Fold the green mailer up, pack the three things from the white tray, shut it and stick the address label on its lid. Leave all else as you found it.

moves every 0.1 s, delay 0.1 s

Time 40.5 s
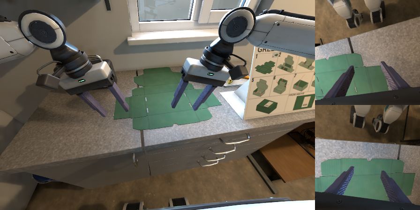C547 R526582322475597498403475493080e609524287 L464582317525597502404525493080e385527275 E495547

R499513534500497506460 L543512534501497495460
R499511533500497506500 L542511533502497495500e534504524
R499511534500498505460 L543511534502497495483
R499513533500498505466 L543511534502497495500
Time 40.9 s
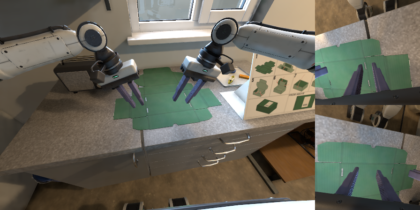C547 R526587337467594495406467489042e605529291 L483587331532595503406532489027e400530287 E495547

R499516531500498505477e487510509 L541513532502498494490
R500522523e489509507 L534522527502498495500
R500527513501499502500 L524531520501498497500
R500524506 L513528511
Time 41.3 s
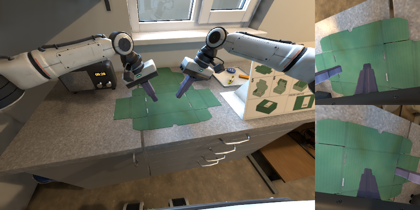C547 R526596350461592493409460486000e598535295 L501596345539592505409539486000e418538295 E495547

R500516502 L505517504
R500508500 L500508500
hold
L499505500500500500500
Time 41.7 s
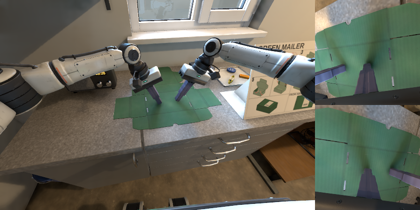C547 R526601351460591494410459485000e598537296 L504601347540592506409540486000e419540296 E495547

hold
R498504499 L498504499
R492504494499501500500 L492504495
R485503489499502500500 L484504491499502500500
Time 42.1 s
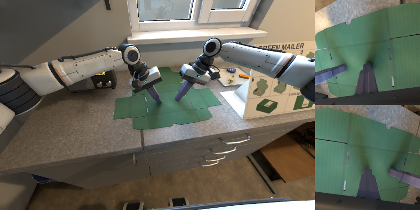C547 R526601351460591494410460485000e598537296 L504601347540591506410541487000e419540295 E495547

R481504486499503500500 L480505489499503501500e481499493
R480504486500503500500 L480505489499503501500e482499493
R480504486500502500500 L480505488499503501500e481500492
R480504485499502500500 L480505488499503501500
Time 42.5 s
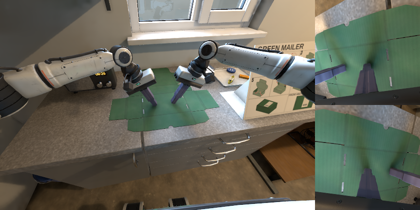C547 R519602347460592496409460489000e598537296 L497601344541591505409541489000e411540293 E495547

R480504485499503500500 L480504489499503501500
R480504486499503500500 L480504489499503501500
R480504486499502501500 L480504488499503500500
R480504485499502501500 L480504488499503500500
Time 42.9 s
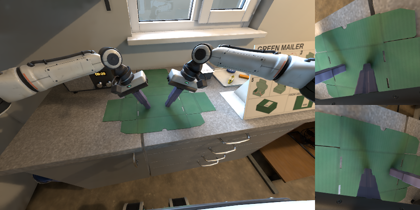C547 R511601341460592498408460493000e597536297 L489601339540591503409541493000e403540289 E495547

R480504485499503500500 L481504488499503501500
R481504486499503500500e492497504 L480504489499503501500
R480504486499502501500e493495503 L480504489499503501500
R482503487499502501500e494499503 L482504489e485500489
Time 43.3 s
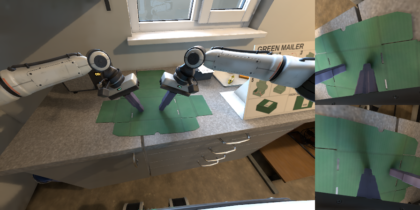C547 R504602336460592499408460496000e595536298 L481602335541591502409541497000e396541285 E495547

R488503491 L488504492499502501500
hold
hold
R499503499 L499503499
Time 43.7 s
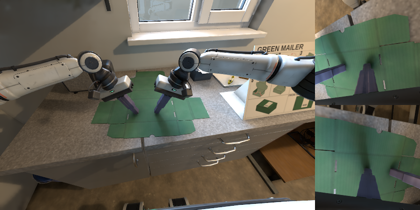C547 R499602332460592499408460498000e593535299 L476602332541591501409541499000e392541282 E495547

R498503498 L498503498
R494503495500501500500 L494503495
R489503491 L489503492500501500500
R486503489499501500500 L487503490
R486504488499501500500 L487504490499501500500
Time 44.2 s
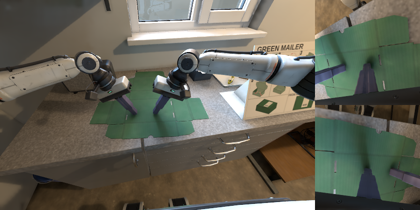C547 R496602330460592500408460499000e591535299 L473602330541591501409541500000e389541279 E495547

R486504488 L487504490
R487503489500501500500 L487503490499501501500
R492503492 L492503493
hold
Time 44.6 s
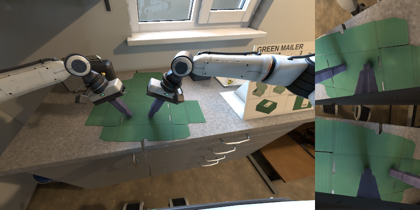C547 R491602326460592501408460501000e589534300 L469602327541591500409541501000e385541276 E495547

R499503499
L499503499
R502501502499500500510 L501501501499501500510
R514491513499499499506 L510491512499500501507
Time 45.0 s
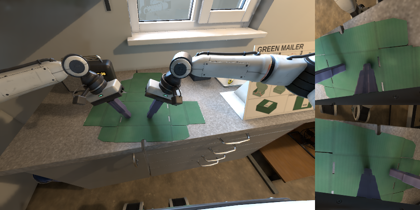C547 R491602326460592501408460501000e589534300 L468602326540592500408540501000e385541276 E495547

R529482526500498498527 L517481526500498503529
R537485535500499494500e505488497 L501486534500499508500
R539496538500500489540e497491500 L476498537500500512540e522486517
R538503540500500486540e486491505 L462505538500500514540e520488512
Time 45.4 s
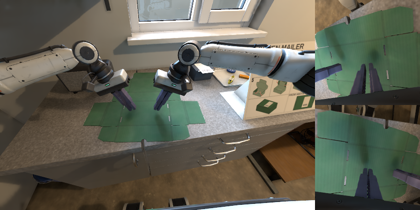C547 R501597335464593500407464500008e591532299 L471597335535594499406535500010e393538283 E495547

R539506540500500484540 L461506537501500514540e522490514
R540506540501500484530 L461506536501500515531
R537507537501500485500 L462506534501500514500
R523512523501500491500 L477511521500500509500
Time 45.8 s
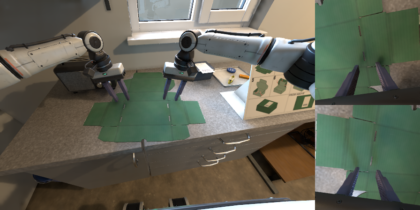C547 R519599352485599499401485499050e584529302 L455599352515599499401515500054e404533289 E495547

R508515508501500496500 L492515507
R501511501 L499511501
hold
hold
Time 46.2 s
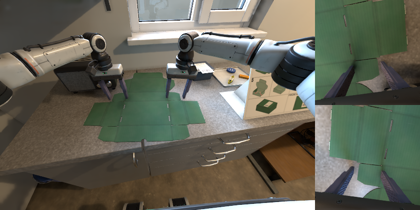C547 R525603358494600500400494499080e580530303 L449602358507600500400507500079e409534292 E495547

R495503501 L506504501
R490502502 L511502502
R489501502 L512502502
R492501500 L508501501
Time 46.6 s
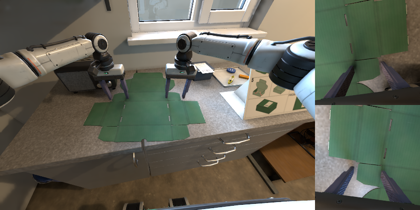C547 R524603358495600499400495500081e578530304 L451602358505600499400505500080e411534293 E495547

R495499500 L505500500
R496496500 L504497500
R495490500500500503500 L505490500501500497500
R494484499500500504500 L506483500501500496500
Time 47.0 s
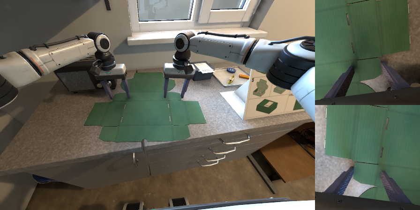C547 R523602358495600499400495499081e577530304 L452602358505600499400505500080e411534293 E495547

R492480499500500505500 L509480500500500495500
R491482500500499505500 L509482500500501495500
R499493500500499506500e510496497 L501494499500501494500
R508505500500500506500 L492506499500500494500
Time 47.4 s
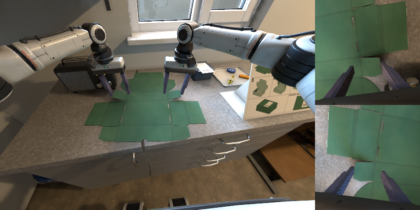C547 R521595359490600499400490499081e578528303 L453595358510600500400510499080e411531292 E495547

R509515500500500504500 L491516500500500495500
R504519500500500503500 L496519500
R498513500 L502513500500500498500
R493503500500500502500e499502500 L506503500500500498500e500499500
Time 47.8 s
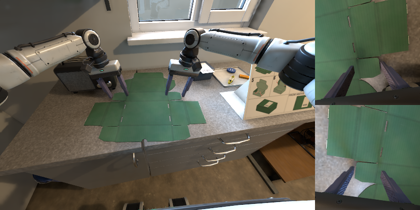C547 R524601358484599499401484499080e584531302 L451601358516599499401516500079e406536291 E495547

R493492499500500508500 L507492500501500492500
R495483500500500515500 L506483500501500485500
R493479500500500519500 L509479500500500481500
R490479499500500519500 L511479500500500481500
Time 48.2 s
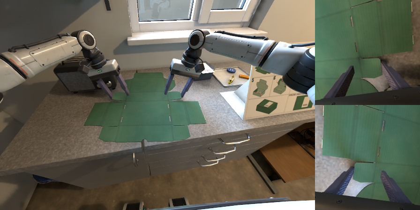C547 R522598358473596500404473499081e588532300 L452598358527596500404527500080e403536289 E495547

R485482499499500519500 L515482500500500481500
R482485500499500518488 L517485501500500482488
R481489500500500512500 L518489501501500488500
R481494500500500504476 L520494500501500496476
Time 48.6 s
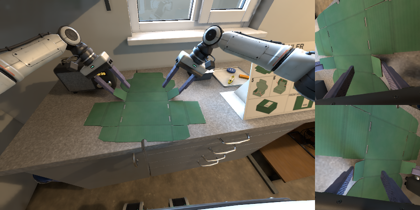C547 R517590358448585499415448500080e595536297 L457590358552585500415552499079e399539287 E495547

R479499499500500497500 L521499500500500503500
R479503499500500493465 L521504501500500507482
R480509499500500493500e477492509 L520509501500500508500e515492508
R481513500500500494500 L519513500500500507500
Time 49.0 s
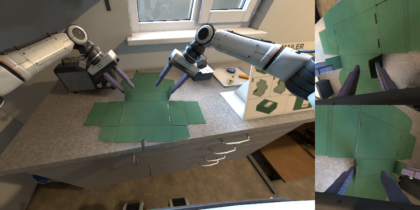C547 R508589358450586499414450500070e589535300 L466589358550586500414550500045e403539289 E495547

R483516500501500494500 L516516500500500505500
R486518500501500495500 L514518500500500504500
R491517500 L509517500
R496514500 L505513500
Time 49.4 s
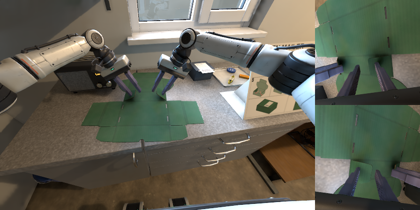C547 R501595358458591500409458499045e580534303 L474595358542591500409542500045e409538292 E495547

R499509500500500500500 L502507500500500500500
R500501500 L501502500
R501479499499500499500 L500482500499500501500
R504458496500500498509e502476498 L497460496499500502509
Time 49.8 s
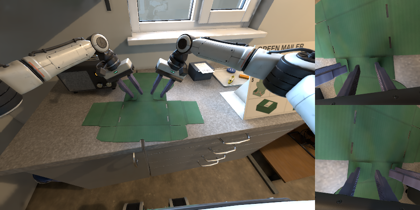C547 R500597358458591499409458499045e579534303 L475597358541591500409541500044e410538292 E495547

R513456483501500495500e513471494 L488456482500500504500
R524470470500500492518e525476489 L477470468500500507519
R535488465500500491500e533483486 L466489464500500509500
R543502467499500490525 L458502465499500509506
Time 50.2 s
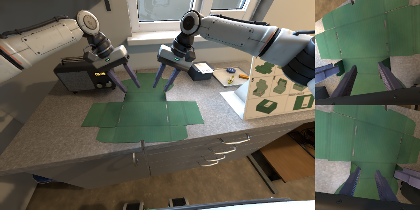C547 R505582351465594500406465499045e585526301 L470582351535594501406535499064e404531289 E495547

R549511473499500490500 L452511471499500509500e468496477
R552516480499499491507 L448516478499501510507
R554518483499499491500 L447518481499501510500
R552521485499500490503e528503482 L449520482499500509503
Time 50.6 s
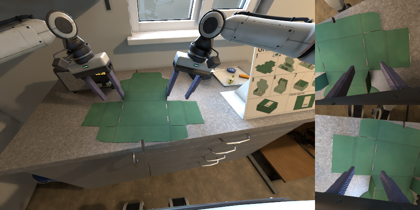C547 R526585339478598500402478499077e600523293 L449585338521598501402521500077e389528279 E495547

R544529488499500490500e519503487 L456529485499500509500
R534534492500500491500 L466535490499500509500
R519525496 L481524496
R506509498 L494508499
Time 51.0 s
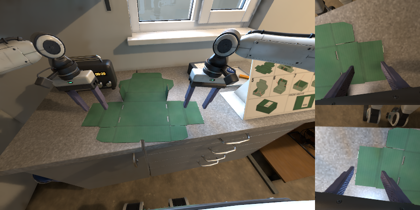C547 R545597333492600500400492499080e609526287 L430598332508600500400508500080e381532271 E495547

R501500500500500499500
R500499500
R499500500 L500500500
R495502499 L497502498
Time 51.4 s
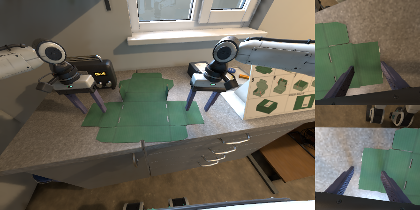C547 R546600333494600500400494499080e610527287 L428600332507600500400507500080e380533270 E495547

R492504498 L494504497
R494506498 L495507498
R497507499 L499508499
R495505500 L505505500
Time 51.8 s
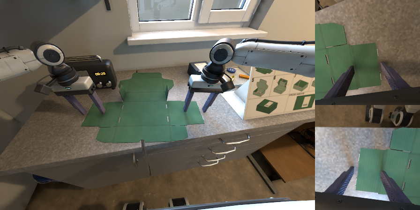C547 R544601332494600500400494499080e609528288 L427601331507600500400507500080e379534269 E495547

R491502500 L509502500
R491501500 L509502500
R495500500 L507501500
R498499501 L505499500
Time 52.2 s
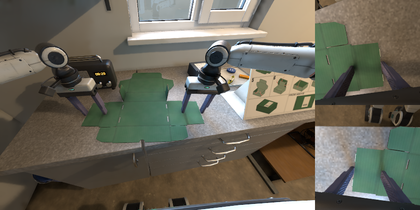C547 R542602332494600500400494499081e607528289 L428602331506600500400506499080e380534270 E495547

R497495501 L505496500
R495488500 L506489500
R493481500 L507481500
R490477500500500503500 L511477500
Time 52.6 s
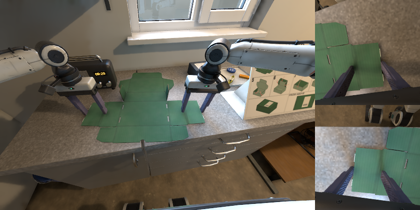C547 R541599332495600500400495499081e606526289 L429599331505600500400505499081e380533271 E495547

R486475500 L516476501500501497500
R482477499500499503500e492488503 L520478501e506489506
R479481499 L521481501
R480486500500500502500 L521486501
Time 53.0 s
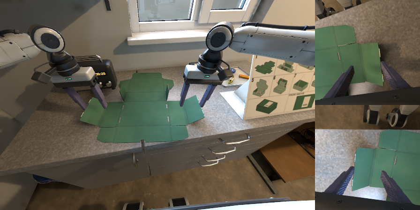C547 R537590332494600500400494499081e604523290 L433590331506600500400506499080e382529273 E495547

R484492500 L517491501
R500501500 L502501500500500498500
R516511501 L485512500
R522520501500500501500 L479520500500500499500
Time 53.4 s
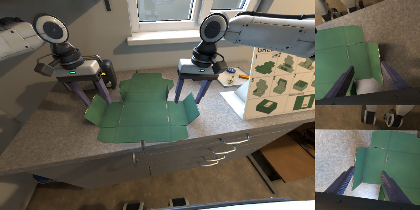C547 R533586332493600500400493499080e601521292 L438587331507600500400507499080e385528275 E495547

R520523501500500499500 L480523500500500500500
R519518500 L482518500
R517510497 L483510496
R509502479 L493502479
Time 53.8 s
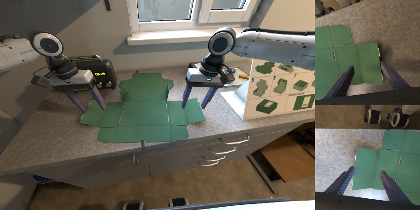C547 R542595332494600500400494499080e607525288 L429595331507600500400507499080e380532270 E495547

R500497460e516495485 L501497460e483497475
R496494452e515493485 L505494451e483496472
R494496453e511496489 L509496453e486498474
R481502464 L521502466
